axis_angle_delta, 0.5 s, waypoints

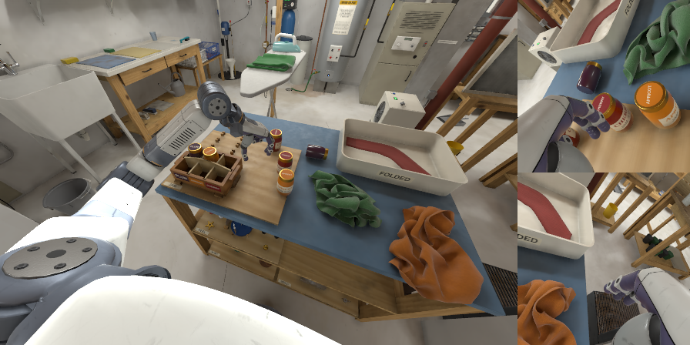R 460 -396 243, 0 0 -100, 88 -48 0, 96, tips 15 -12 123, 21 106 124, 4 106 125, -13 107 122, -28 104 102. L 528 191 158, 0 0 -100, -71 70 0, 64, tips 15 -7 124, 23 -86 126, 7 -86 126, -10 -40 66, -22 -39 59. Camera 124 29 542, 63 24 -74, 36 -93 0

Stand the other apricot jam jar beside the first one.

right position: 0.0 0.0 0.0; rotation: -0.02 0.51 0.86 0.1
left position: -0.1 -11.0 -2.8; rotation: 0.64 -0.76 0.12 0.2; thumb: 0.0 0.0 0.0; index: 0.0 0.0 0.0; middle: 0.0 0.0 0.0; ring: 0.0 0.0 0.0; little: 0.0 -0.1 -0.1
